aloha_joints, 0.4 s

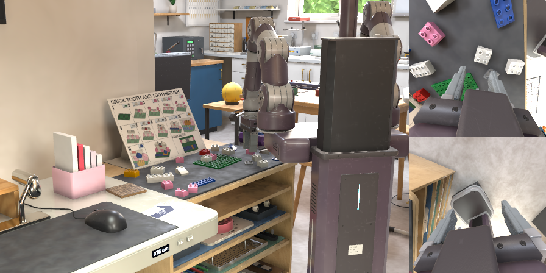R joints 10 -1 34 122 0 25 9, 313 -233 856, -1 0 -100, -33 -95 0, 94. L joints 1 18 35 108 -3 18 -77, 381 195 784, 1 2 -100, -98 -19 -1, 48. Torso joints 613. Base. Camera -1666 718 1319, 96 -16 -23, -16 -99 0
[0.011, 0.322, 0.608, 1.887, -0.049, 0.314, -1.344, 0.52, 0.171, -0.026, 0.592, 2.135, -0.005, 0.445, 0.166, 1.00, 0.613, 0.000, 0.000, 0.000]

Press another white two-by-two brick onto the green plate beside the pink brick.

[-0.076, 0.337, 0.611, 1.877, 0.000, 0.309, -1.403, 0.52, 0.172, -0.026, 0.592, 2.136, -0.002, 0.444, 0.161, 1.00, 0.613, 0.000, 0.000, 0.000]
